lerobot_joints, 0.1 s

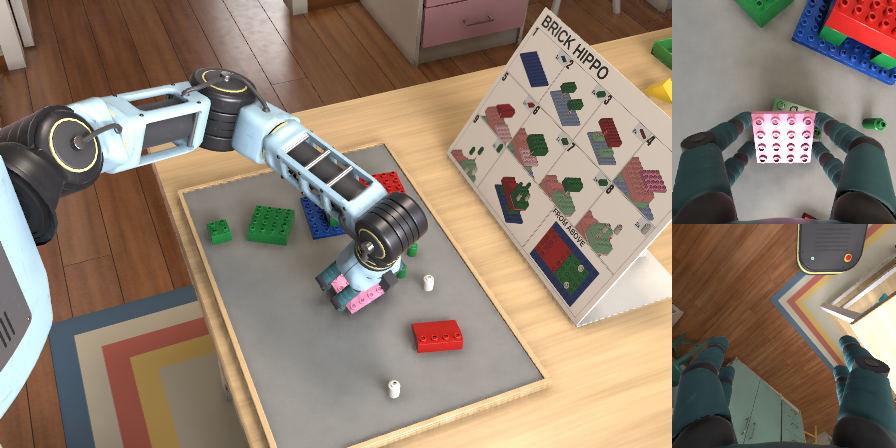R joints -14 132 28 98 132 -92 -66, 412 -323 347, 0 0 -100, 0 100 0, 112, tips 19 -66 131, 19 66 131, -19 66 131, -19 -66 131. L joints 32 69 -43 103 -119 111 82, 356 441 37, -30 32 -90, 58 81 10, 60, tips 19 38 131, 19 -39 132, -19 -39 131, -19 38 131. Torso joints 581. Base. Camera 584 -305 913, -23 68 -70, 94 33 0
{"right_j1.pos": -13.8, "right_j2.pos": 132.3, "right_j3.pos": 28.0, "right_j4.pos": 97.9, "right_j5.pos": 132.0, "right_j6.pos": -92.4, "right_j7.pos": -65.6, "right_grip.pos": 100, "right_thumb_x.pos": 18.6, "right_thumb_y.pos": -65.9, "right_thumb_z.pos": 131.2, "right_index_x.pos": 18.6, "right_index_y.pos": 65.7, "right_index_z.pos": 131.2, "right_middle_x.pos": -18.6, "right_middle_y.pos": 65.7, "right_middle_z.pos": 131.2, "right_ring_x.pos": -18.6, "right_ring_y.pos": -65.7, "right_ring_z.pos": 131.2, "left_j1.pos": 32.4, "left_j2.pos": 68.7, "left_j3.pos": -43.2, "left_j4.pos": 103.4, "left_j5.pos": -118.5, "left_j6.pos": 110.8, "left_j7.pos": 81.7, "left_grip.pos": 54, "left_thumb_x.pos": 18.6, "left_thumb_y.pos": 37.6, "left_thumb_z.pos": 131.3, "left_index_x.pos": 18.6, "left_index_y.pos": -39.0, "left_index_z.pos": 131.5, "left_middle_x.pos": -18.6, "left_middle_y.pos": -38.7, "left_middle_z.pos": 131.4, "left_ring_x.pos": -18.6, "left_ring_y.pos": 38.5, "left_ring_z.pos": 131.4, "t1.pos": 580.8, "forward.pos": 0.0, "left.pos": 0.0, "turn_left.pos": 0.0}

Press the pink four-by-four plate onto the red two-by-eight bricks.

{"right_j1.pos": -13.8, "right_j2.pos": 132.3, "right_j3.pos": 28.0, "right_j4.pos": 97.9, "right_j5.pos": 132.0, "right_j6.pos": -92.4, "right_j7.pos": -65.6, "right_grip.pos": 100, "right_thumb_x.pos": 18.6, "right_thumb_y.pos": -65.8, "right_thumb_z.pos": 131.2, "right_index_x.pos": 18.6, "right_index_y.pos": 65.7, "right_index_z.pos": 131.2, "right_middle_x.pos": -18.6, "right_middle_y.pos": 65.7, "right_middle_z.pos": 131.2, "right_ring_x.pos": -18.6, "right_ring_y.pos": -65.7, "right_ring_z.pos": 131.2, "left_j1.pos": 32.4, "left_j2.pos": 68.7, "left_j3.pos": -43.2, "left_j4.pos": 103.4, "left_j5.pos": -118.6, "left_j6.pos": 110.8, "left_j7.pos": 81.7, "left_grip.pos": 40, "left_thumb_x.pos": 18.6, "left_thumb_y.pos": 34.2, "left_thumb_z.pos": 130.3, "left_index_x.pos": 18.6, "left_index_y.pos": -33.3, "left_index_z.pos": 131.4, "left_middle_x.pos": -18.6, "left_middle_y.pos": -33.6, "left_middle_z.pos": 130.4, "left_ring_x.pos": -18.6, "left_ring_y.pos": 34.1, "left_ring_z.pos": 130.4, "t1.pos": 580.8, "forward.pos": -0.1, "left.pos": 0.0, "turn_left.pos": 0.0}
